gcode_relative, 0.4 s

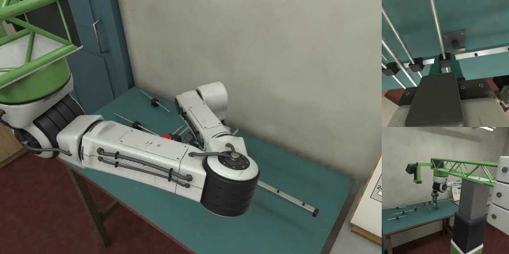R 702 -139 928, 0 0 -100, -1 -100 0, 25. Base. Camera 124 -540 1656, 58 49 -65, 60 -80 -5

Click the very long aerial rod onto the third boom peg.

G91 G1 X-0.1 Y0.1 Z-8.3 A-0.1 B-0.1 C0.0 S0.4
